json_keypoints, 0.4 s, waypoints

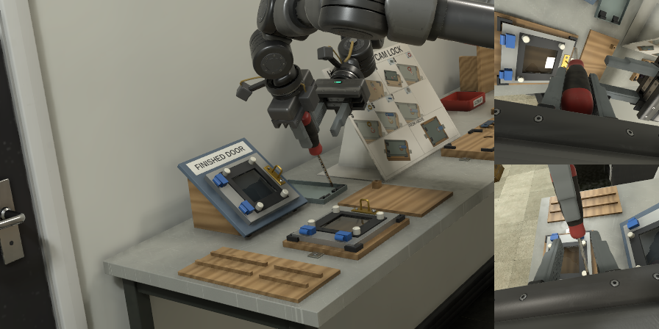R 524 -60 194, 33 77 -54, 92 -39 0, 38. L 548 -4 197, -21 -48 -85, -33 -79 52, 30. Base. Camera 395 1465 560, 18 -95 -27, -98 -16 -11
{"right": {"points": [483.7, -152.6, 258.4, 496.7, -48.4, 193.5, 550.3, -71.2, 193.7]}, "left": {"points": [572.8, 53.5, 299.9, 539.9, -23.3, 210.3, 556.4, 16.0, 184.4]}, "base": [0.0, 0.0, 0.000]}

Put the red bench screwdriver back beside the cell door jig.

{"right": {"points": [490.8, -137.1, 251.2, 503.6, -33.4, 185.4, 557.3, -56.3, 185.7]}, "left": {"points": [572.6, 53.6, 300.3, 544.6, -11.6, 203.0, 551.3, 4.3, 192.5]}}
